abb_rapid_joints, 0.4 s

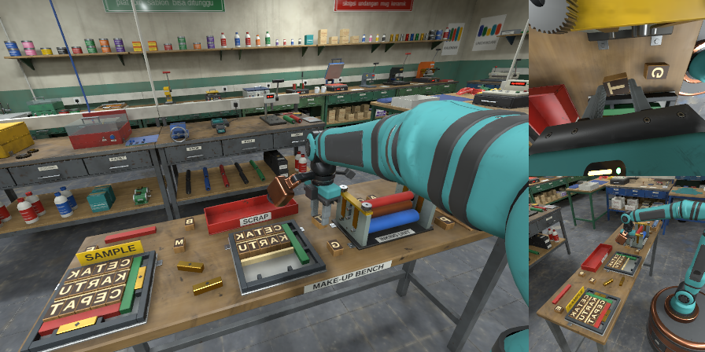R joints 21 -6 114 0 72 -110, 546 -183 68, 0 0 -100, -100 1 0, 41. Camera 71 209 498, 82 -37 -43, -43 -90 -5
MoveAbsJ [20.7,-6.2,113.8,0.2,72.4,-110.3], vmax, fine, tool0;
g_MoveTo 40.9;

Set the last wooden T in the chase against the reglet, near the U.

MoveAbsJ [10.2,-10.8,114.9,0.0,76.1,-96.3], vmax, fine, tool0;
g_MoveTo 33.0;
